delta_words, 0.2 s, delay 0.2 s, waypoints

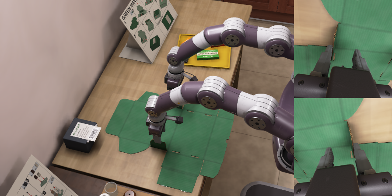R 23 1399 1239, -4 99 -12, 34 13 93, 46. L -50 1399 1031, 3 99 13, 33 -13 94, 47. Base. Camera 1489, -6 75 66, 100 7 0

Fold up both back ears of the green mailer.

R left 9 down 12 near 29 tipnear 7 tipleft 2 close 1 L right 12 down 12 away 28 tipaway 6 tipright 3 close 1 B500500500
